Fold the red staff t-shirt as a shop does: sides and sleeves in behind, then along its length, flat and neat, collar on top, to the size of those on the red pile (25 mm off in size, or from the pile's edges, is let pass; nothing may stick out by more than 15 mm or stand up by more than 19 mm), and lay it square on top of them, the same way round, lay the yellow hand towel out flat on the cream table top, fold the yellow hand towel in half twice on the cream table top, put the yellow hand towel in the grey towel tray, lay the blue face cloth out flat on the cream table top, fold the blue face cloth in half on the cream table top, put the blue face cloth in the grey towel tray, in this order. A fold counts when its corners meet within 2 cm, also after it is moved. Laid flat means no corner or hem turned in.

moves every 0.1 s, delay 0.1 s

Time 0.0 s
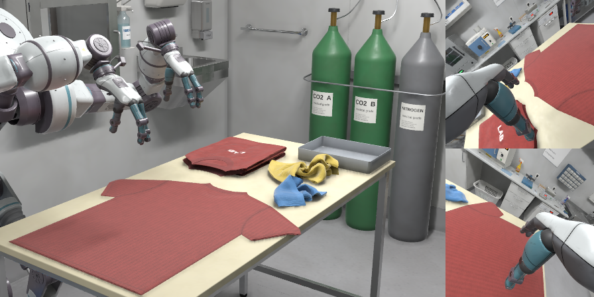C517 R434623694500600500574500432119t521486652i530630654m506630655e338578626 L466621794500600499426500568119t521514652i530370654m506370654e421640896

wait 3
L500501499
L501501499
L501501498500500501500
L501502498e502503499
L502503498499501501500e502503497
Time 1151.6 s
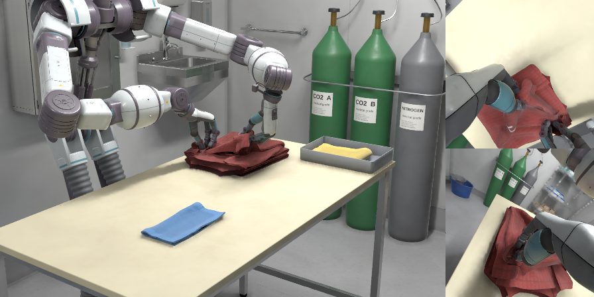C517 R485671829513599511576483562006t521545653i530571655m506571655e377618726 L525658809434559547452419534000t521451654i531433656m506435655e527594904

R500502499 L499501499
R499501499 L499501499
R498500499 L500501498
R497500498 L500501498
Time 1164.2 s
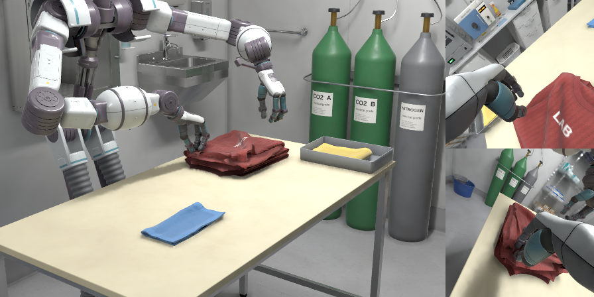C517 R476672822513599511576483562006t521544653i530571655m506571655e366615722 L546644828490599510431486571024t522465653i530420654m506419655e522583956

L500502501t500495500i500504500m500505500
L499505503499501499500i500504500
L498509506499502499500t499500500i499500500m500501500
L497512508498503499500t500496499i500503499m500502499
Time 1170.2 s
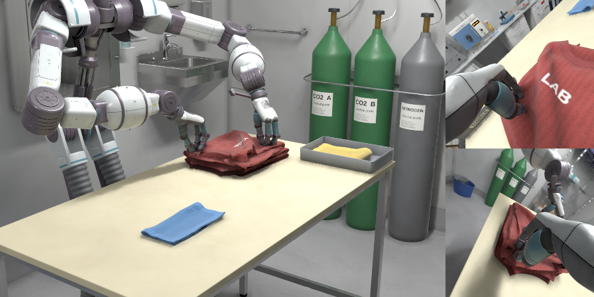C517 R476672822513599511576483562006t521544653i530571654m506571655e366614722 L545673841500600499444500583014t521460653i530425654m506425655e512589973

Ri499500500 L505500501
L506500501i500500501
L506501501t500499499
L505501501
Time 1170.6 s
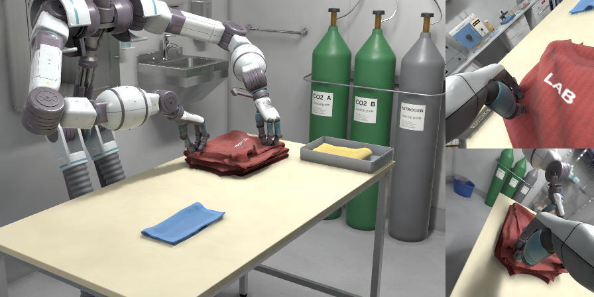C517 R476672822513599511576483562006t521544653i530572654m506571655e366614722 L547673841500600499444500583014t521459653i530425654m506425655e512588972

L505500501
L506500501
L506500501t499501500i500499500
L505501501
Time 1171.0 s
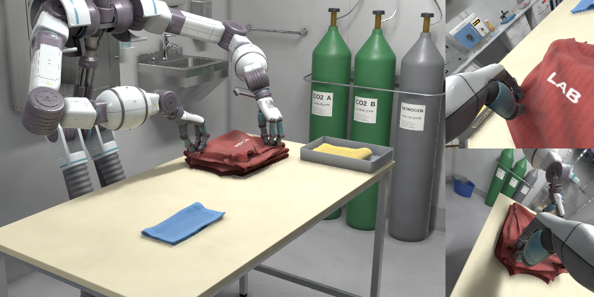C517 R476672822513599511576483562006t521544653i529572654m506571655e366614722 L549673842499600499444500583013t522459653i530425655m506425655e512588972

L504501501
L504500501t500500501
L503500501m500499500
L503501501
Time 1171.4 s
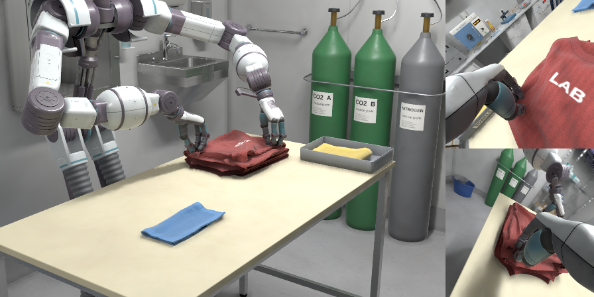C517 R476672822513599511576483562006t521544653i529572654m506571655e366614722 L551673842499600499444500583014t521460653i530425655m506425655e512588972

hold
hold
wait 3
R500499500 L500499500
R500497500 L500498500
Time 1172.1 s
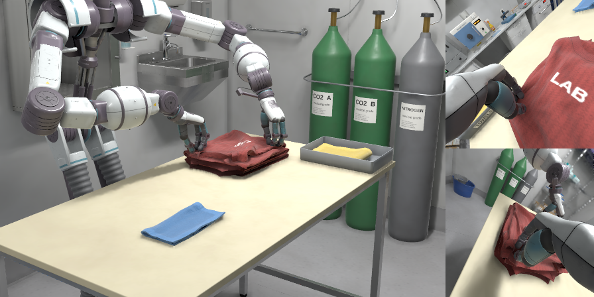C517 R476672822513599511576483562006t521544653i529572654m506571655e366614722 L551673842499600499444500583014t521459654i530425655m506425654e512588972

R500495500 L500496500
R500493500 L500494499
R500492500 L499492499
R500492500 L499492500
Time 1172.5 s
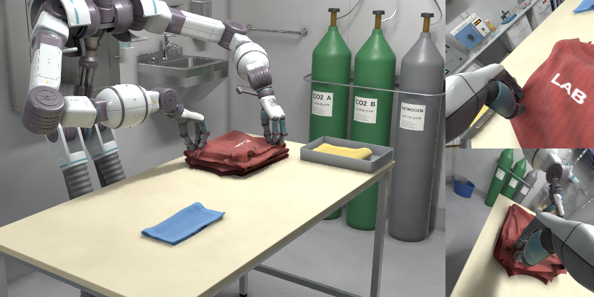C517 R476670822513599511576483562006t521544653i529572654m506571655e366614722 L551671842500600499444500583014t521459654i530425655m506424654e512587973

R500492500 L499492500m500501500
R501492499 L499492500
R502493498 L499492501
R502494496501499499500 L498491502500502500500
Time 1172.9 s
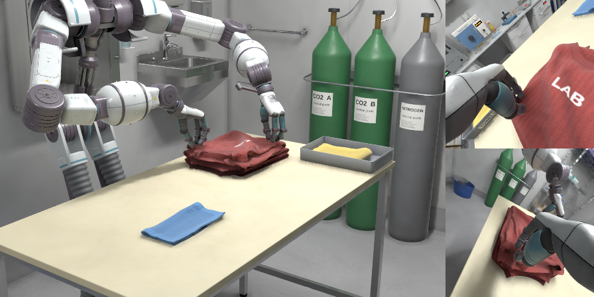C517 R476666822513599511576483562006t521544653i529572654m506571655e366612721 L551667842500600499444500583014t521459654i530425655m506425655e512586973

R503494493 L497490502500505500500
R504494490502499499500 L496489502499507500500
R506494486503498498500 L495489503499509500500
R508495482503497497500 L494489505499511500500
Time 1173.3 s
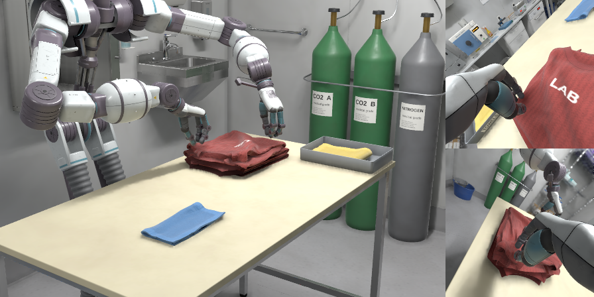C517 R478664818515598514575480563006t521544653i529572654m506571655e365610720 L549663843500600499451501587014t521459654i530425655m506425654e512584975

R509495479503497496500 L494488506499512500500
R510495478504497496500 L493487506499514500500
R511495476504496496500 L492487506499516500500
R511496474504496496500 L492488507499516500500
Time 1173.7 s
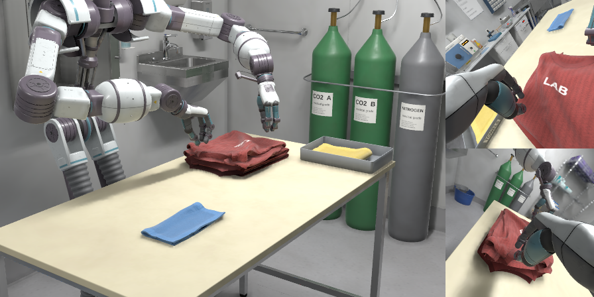C517 R482661809519596519570473566006t521544653i529572654m506571655e362604717 L546657845501600497469503595014t521459654i530425655m506425654e510580979

R512496474505496496500 L492488507499516501500
R512495473505496496500 L492487506498517501500e499491504
R512496473504496496500 L493488507498517501500
R511497474504496496500 L493489507499517500500
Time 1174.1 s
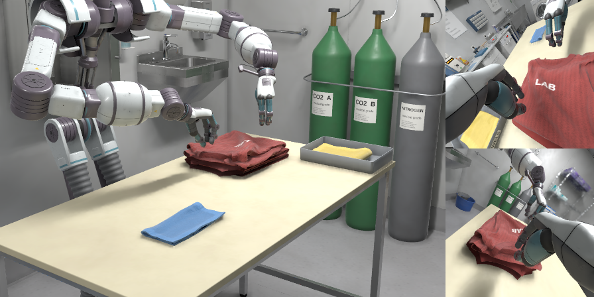C517 R487659798524593527564464568006t521544653i529572654m506571655e360601715 L542652848500600495493505600014t521459654i530425655m506425654e509576982

R511497475504496496500e497509504 L492489506499516500500
R511497476504497496500e498510504 L492489505499515501500
R511497478504497496500e500511505 L493490505499515501500
R509499480504497497500 L494493506499514501500
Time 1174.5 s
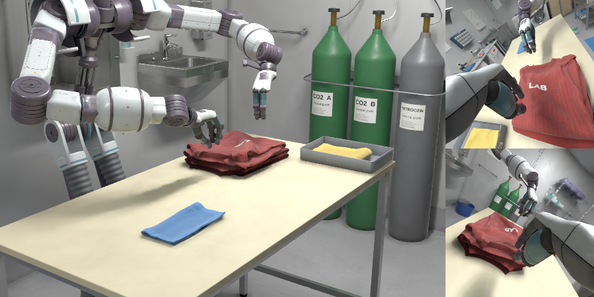C517 R492657788528590534558456568006t521544653i529572654m506571655e358605717 L539647851499600493517507598014t521459654i530425655m506425654e508574983

R508497482503497497500 L496493505499511500500
R506499486502498498500 L496495504500509500500
R505500491501499498500 L496496502500506501500
R503500494 L498497501500504501500
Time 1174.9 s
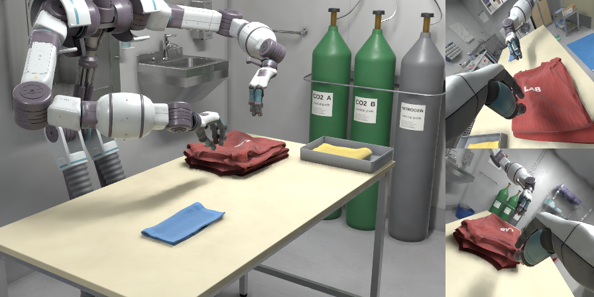C517 R496656781530587539554451569006t521544653i529572654m506571655e359609719 L537644853498600492533508594014t521459654i530425655m506425654e509574983

R501500497
R501499499500500500500
R500500500
hold
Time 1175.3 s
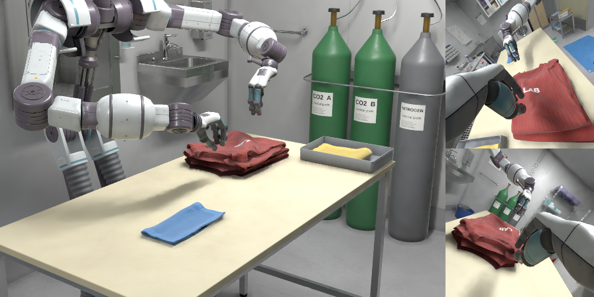C517 R496656780531587540553450569006t521544653i529572654m506571655e360610719 L537644853497600492535508593014t521459654i530425655m506425654e509574982

R500500500
R503500498 L498501501
R506501495 L497503503
R510501491500501500500 L494506505501501499500
R514501487e510499501 L492509507502502499500
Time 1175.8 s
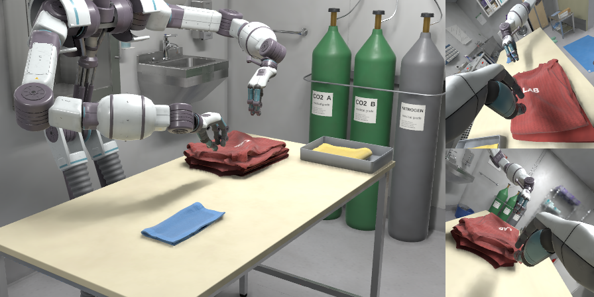C517 R498656779531587539553450569006t521544653i529572654m506571655e361610720 L536644853497600492535508593014t521459654i530425655m506425654e508574983

R517502484500501500500e514499501 L490511508502502499500
R519503482500502500500 L489512510502502500500
R521504481500502500500 L487513511502503500500
R522501480500502500500 L487512511502503499500
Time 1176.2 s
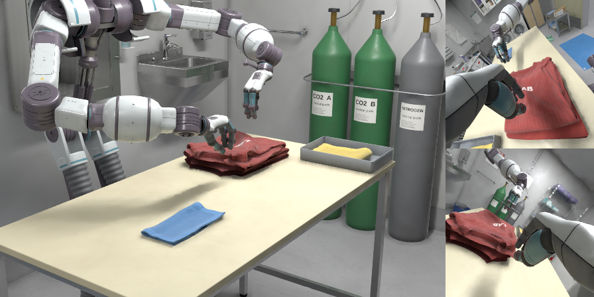C517 R505657772531586539554450567006t521544653i529572654m506571655e366611721 L532649857498600495538505593014t521459654i530425655m506425654e507574985

R521502480499502500500 L488512510502502499500
R520502481499502500500e517498502 L488512510502502500500
R518502484500502500500e516497502 L489511509502502500500
R515502486500502500500 L491509507502502499500
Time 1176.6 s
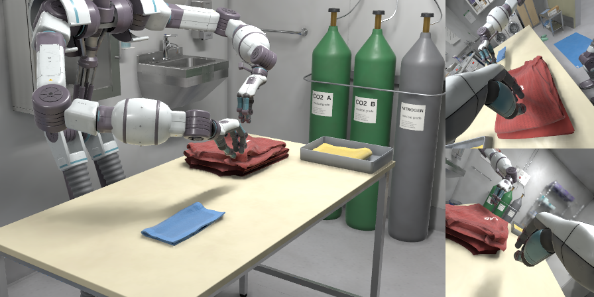C517 R514658763532587538556450566006t521544653i529572654m506571655e374612722 L526654862499600498541502591014t521459654i530425655m506425654e505574987

R511501489 L494506505
R507501493499501500500 L496504504
L498502502
R501500499 L499501500500501500500
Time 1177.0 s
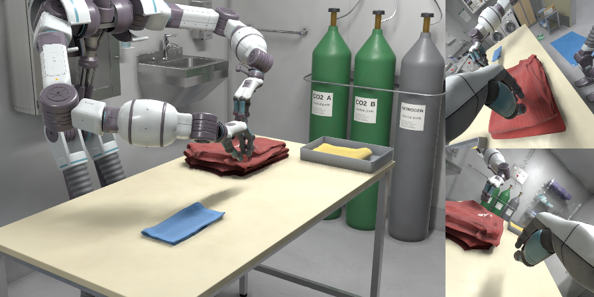C517 R519659759533587538557450565006t521544653i529572654m506571655e379612724 L524657864500600500543500590014t521459654i530425655m506425654e504574989

hold
hold
hold
hold
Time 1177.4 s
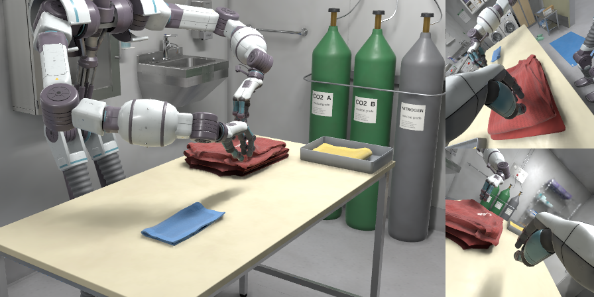C517 R519659758533587537557450565006t521544653i529572654m506571655e379612724 L523657864500600500543500590014t521459654i530425655m506425654e504574989

L500501500
L500502500
L500502500
L500502500
L500503500
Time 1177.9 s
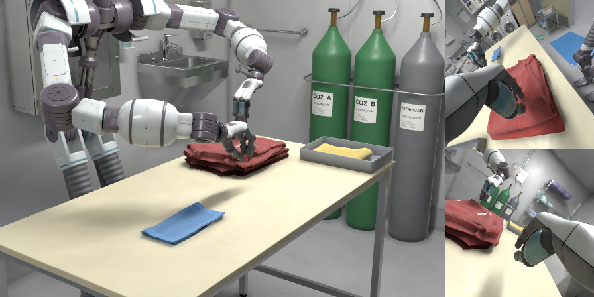C517 R519659758533587537557450565006t521544653i529572654m506571655e379612724 L523658864500600500543500590014t521459654i530425655m506425654e504574988

L500500500
L500498500
hold
hold
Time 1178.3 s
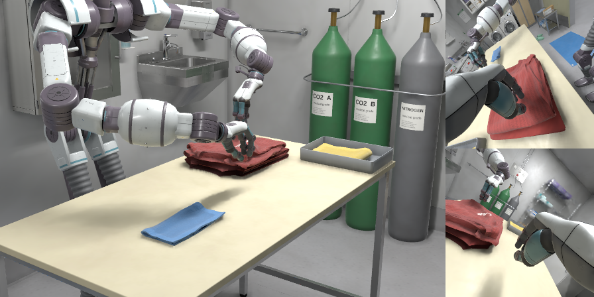C517 R519659758533587537557450565006t521544653i529572654m506571655e379612724 L523658864500600500543500590014t521459654i530425655m506425654e504574988

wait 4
L500501501
L501501501
L501500502
L501500502
L502500502
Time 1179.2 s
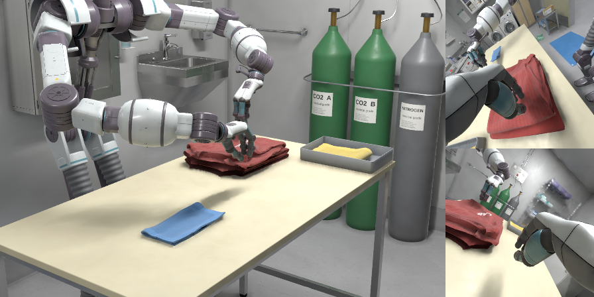C517 R519659758533587537557450565006t521544653i529572654m506571655e379612724 L524658865500600500543500590014t521459654i530425655m506425654e504574989

L502500503
L502500503
L502500503
L503500503
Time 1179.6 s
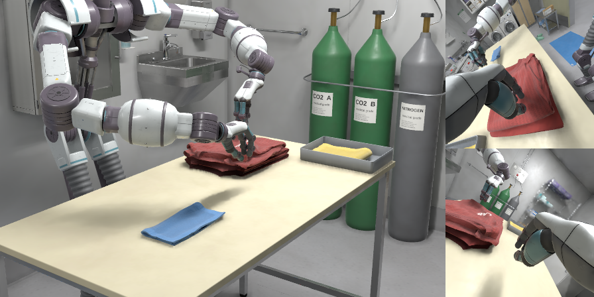C517 R519659758533587537557450565006t521544653i529572654m506571655e379612724 L524658866500600500543500590014t521459654i530425655m506425654e504574989

L503500504
L503500504
L503500504
L503500504
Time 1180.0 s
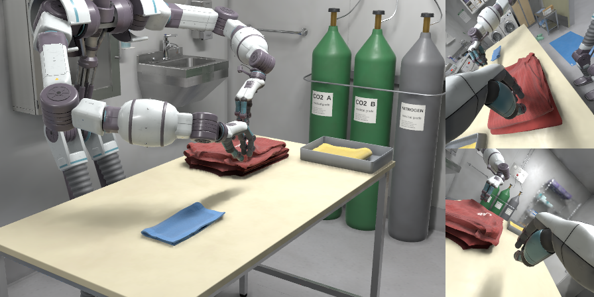C517 R519659758533587537557450565006t521544653i529572654m506571655e379612724 L526658868500600500543500590014t521459654i530425655m506425654e503573990

L502500503
L502500503
L502500503
L502500503
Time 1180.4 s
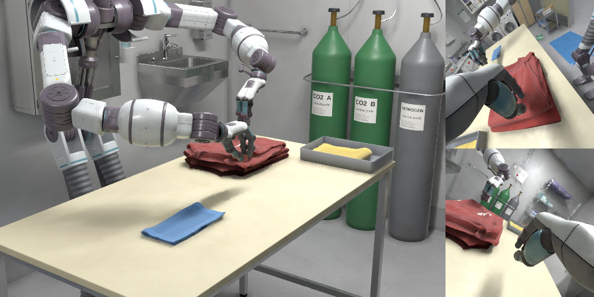C517 R519659758533587537557450565006t521544653i529572654m506571655e379612724 L527658869500600500543500590014t521459654i530425655m506425654e503573991

L501500502
L501500502
hold
hold
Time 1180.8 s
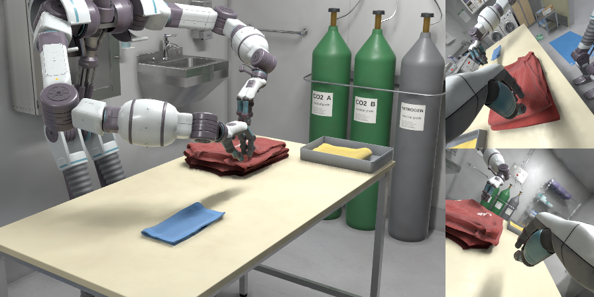C517 R519659758533587537557450565006t521544653i529572654m506571655e379612724 L527658870500600500543500590014t521459654i530425655m506425654e502572991

hold
L499501498
L497503495
L495504493
L494505491501499501500
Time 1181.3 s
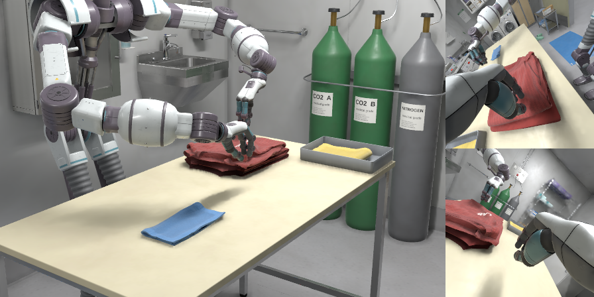C517 R519659758533587537557450565006t521544653i529572654m506571655e379612724 L526659869500600500544500590014t521459654i530425655m506425654e502573991

L493507491
L493508491500500500500
L494508492
L497507495
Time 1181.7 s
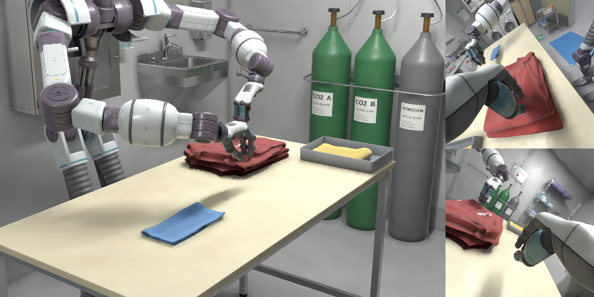C517 R519659758533587537557450565006t521544653i529572654m506571655e379612724 L523663864500600501543500590014t521459654i530425655m506425654e505576988

L498508498
L499508499
L500508500
L501508500
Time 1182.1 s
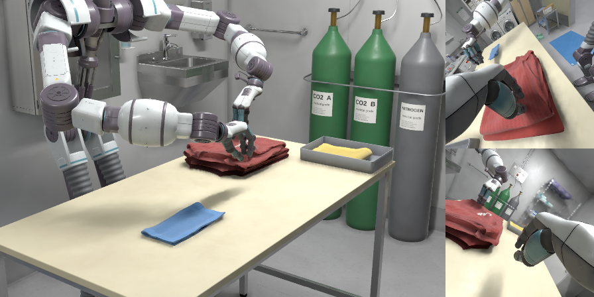C517 R519659758533587537557450565006t521544653i529572654m506571655e379612724 L523666864500600501543500590014t521459654i530425655m506425654e505577987

L500509500
L499508500
L500506500
L500504500
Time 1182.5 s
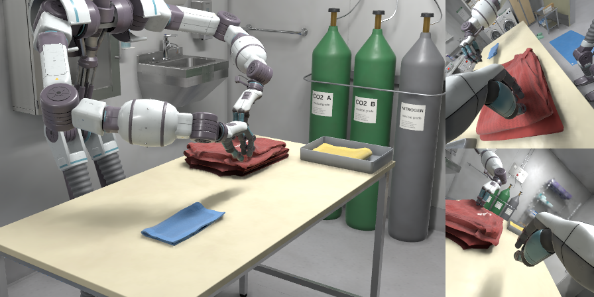C517 R519659758533587537557450565006t521544653i529572654m506571655e379612724 L523669864500600501543500590014t521459654i530425655m506425654e505579986

hold
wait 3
L501500500
L501501501
hold
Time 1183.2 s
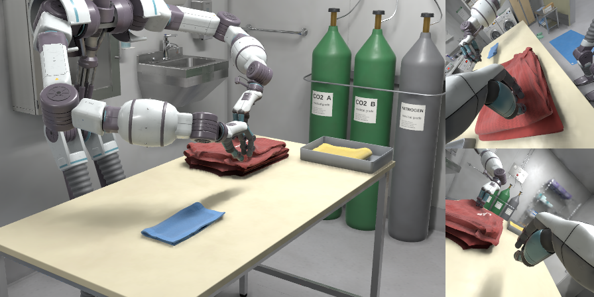C517 R519659758533587537557450565006t521544653i529572654m506571655e379612724 L523670864500600500543500590014t521459654i530425655m506425654e505579986

L500502500
L500502500
L500503500
L501503500
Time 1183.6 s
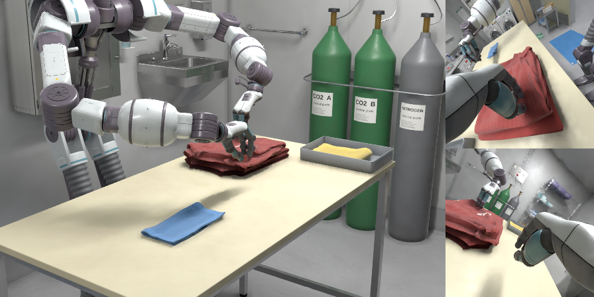C517 R519659758533587537557450565006t521544653i529572654m506571655e379612724 L523671864500600500543500590014t521459654i530425655m506425654e505579986

L500503500
L500503500
L500503500
L500503500
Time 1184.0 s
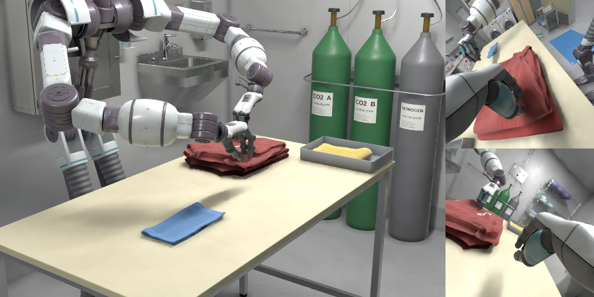C517 R519659758533587537557450565006t521544653i529572654m506571655e379612724 L523672864500600500543500590014t521459654i530425655m506425654e505580986

L500503500t500500499
L500503500
L500503500
L500500500
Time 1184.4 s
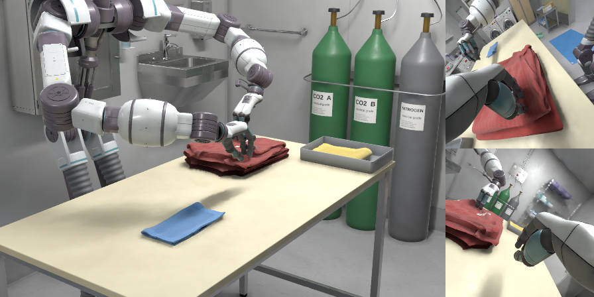C517 R519659758533587537557450565006t521544653i529572654m506571655e379612724 L523673864500600501543500590013t521459653i530425655m506425654e505580985

hold
Lt501501501
hold
hold
hold
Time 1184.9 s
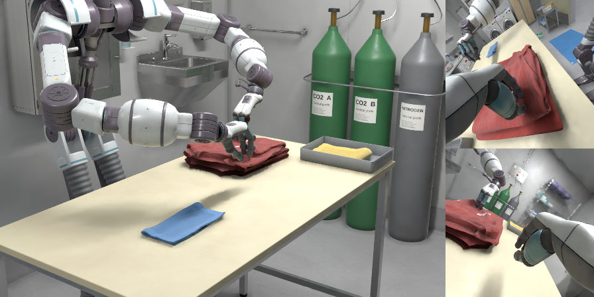C517 R519659758533587537557450565006t521544653i529572654m506571655e379612724 L523673864500600501543500590014t522459653i530425655m506425654e505580985

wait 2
L500500501
L501500502
L501501502
L502501502
L502500503
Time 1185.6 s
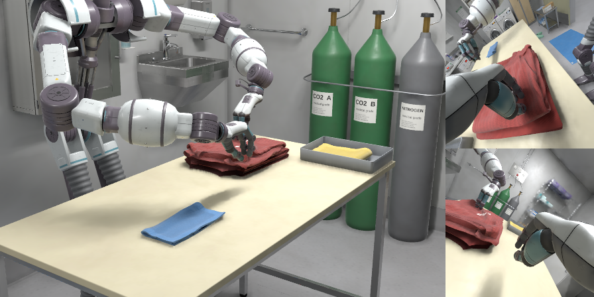C517 R519659758533587537557450565006t521544653i529572654m506571655e379612724 L523673864500600500543500590014t522459653i530424655m506425654e505580986

L502500504i500501500
L502500504t500501500
L503500503
L503501503
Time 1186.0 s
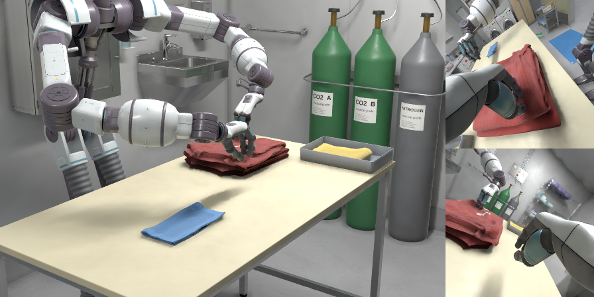C517 R519659758533587537557450565006t521544653i529572654m506571655e379612724 L524673866500600500543500590014t522459653i530425655m506425654e505580987

L503501504
L503500504m500499500
L503500503
L502501503t499500500
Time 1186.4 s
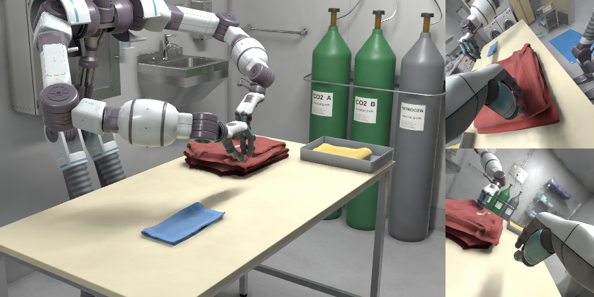C517 R519659758533587537557450565006t521544653i529572654m506571655e379612724 L525673867500600500543500590014t522460653i530425655m506425655e504579987

L502501503
L502500503m500501500
L502500503i500500499
hold
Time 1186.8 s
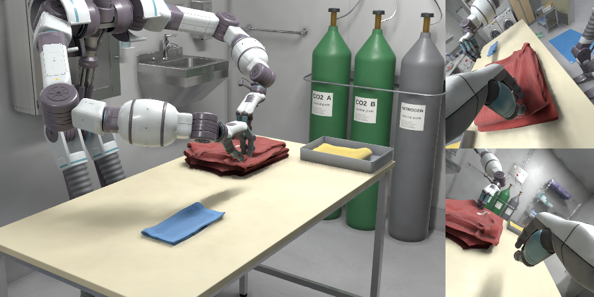C517 R519659758533587537557450565006t521544653i529572654m506571655e379612724 L526673869500600500543500590015t521460653i530425655m506424655e504579988

L501500501
L501500501m500501499
Li500500501
hold
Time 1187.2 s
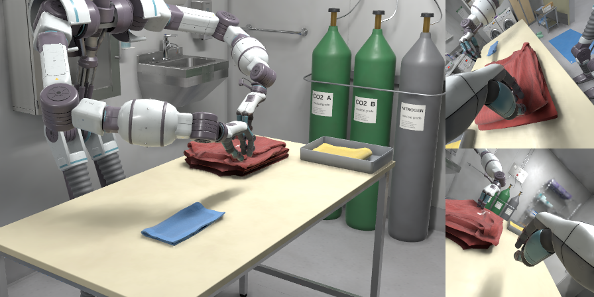C517 R519659758533587537557450565006t521544653i529572654m506571655e379612724 L527673869500600500543500590014t521460653i530425654m506425655e504579988

hold
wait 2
L500499500
L500497500
L500494500m500500501
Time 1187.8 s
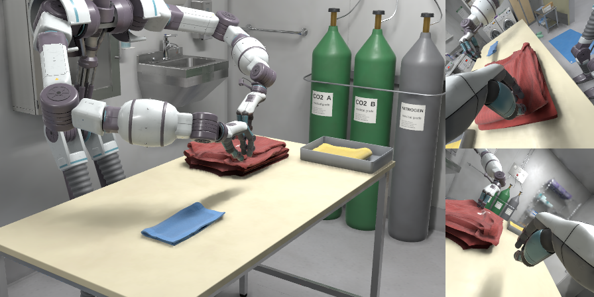C517 R519659758533587537557450565006t521544653i529572654m506571655e379612724 L527673869500600500543500590014t521460653i530425655m506425654e504579988

L500492500
L500490500
L500489500
L500489500
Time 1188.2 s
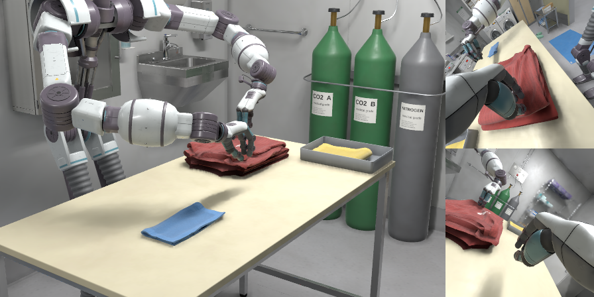C517 R519659758533587537557450565006t521544653i529572654m506571655e379612724 L527669869500600500543500590014t521460653i530425655m506425655e503577989

L500490499
L501490496
L503490493
L505490487
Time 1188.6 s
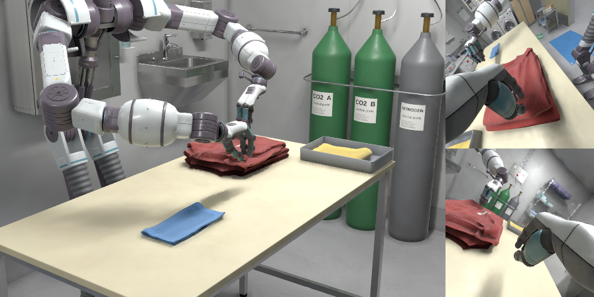C517 R519659758533587537557450565006t521544653i529572654m506571655e379612724 L527664868500600500543500590014t521460653i530425655m506425655e503576989

L506489481
L507489476
L508490473499501499500
L509491472e514506479
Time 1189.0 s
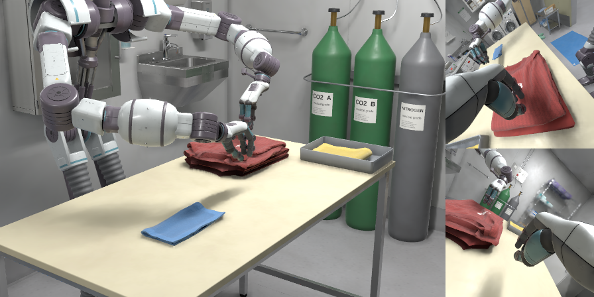C517 R519659758533587537557450565006t521544653i529572654m506571655e379612724 L530659860500600500543500590014t521460653i530425655m506425655e507579984

L509492472
L508493473
L506496475
L505499477500499500500t501500500
